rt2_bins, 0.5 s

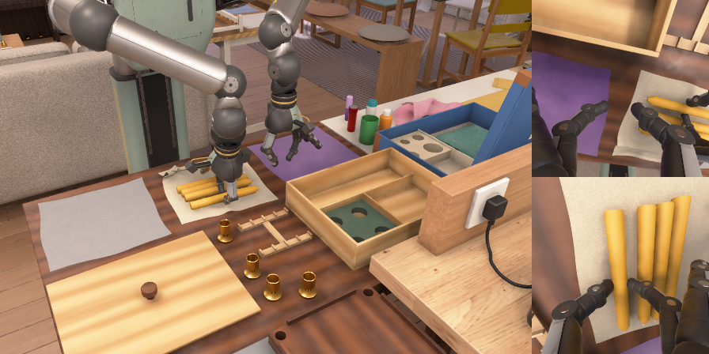R 538 -70 822, -24 4 -97, -96 13 24, 15, tips 0 -17 145, 23 91 138, 0 15 146, -23 91 138. L 565 83 890, 0 -1 -100, 7 -100 1, 28, tips 0 23 145, 23 -102 129, 0 -22 147, -23 -103 129. Base. Camera 1394 -515 1505, -70 46 -55, 55 83 0

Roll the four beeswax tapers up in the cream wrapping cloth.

0 128 128 133 128 128 128 254 128 128 128 128 124 131 128 128 128 128 124 130 128 128 128 128 128 128 199 128 128 128 128 128 128 128 128 128 128 128 128 128 128 128
